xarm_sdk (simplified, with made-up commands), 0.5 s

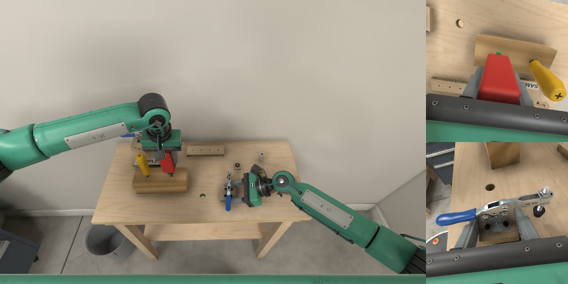R 479 -54 17, 7 86 -50, 100 -8 0, 56. L 526 149 167, -1 0 -100, -1 100 0, 42. Base. Head 0 50. Camera 132 0 730, 64 0 -77, 0 -100 0
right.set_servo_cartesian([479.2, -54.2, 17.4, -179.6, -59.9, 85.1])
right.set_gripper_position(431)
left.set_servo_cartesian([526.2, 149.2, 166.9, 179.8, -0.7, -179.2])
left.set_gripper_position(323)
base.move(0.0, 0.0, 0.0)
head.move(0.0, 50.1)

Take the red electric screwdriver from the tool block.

right.set_servo_cartesian([479.2, -54.2, 17.6, -179.6, -59.9, 85.1])
right.set_gripper_position(352)
left.set_servo_cartesian([525.8, 150.1, 191.1, 179.8, -0.7, -179.1])
left.set_gripper_position(246)
base.move(0.0, 0.1, 0.0)
